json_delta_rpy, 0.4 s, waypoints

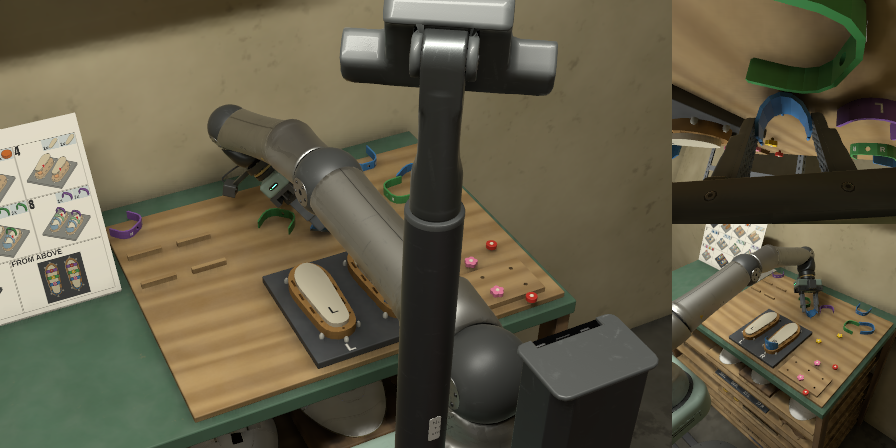R 656 -63 41, -49 -53 -69, 84 -49 -22, 46. Base. Camera -688 532 1141, 72 -33 -61, -42 -91 -1

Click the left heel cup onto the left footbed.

{"arm": {"position": {"x": 0.1, "y": -0.1, "z": 6.3}, "grip": 0.33}}
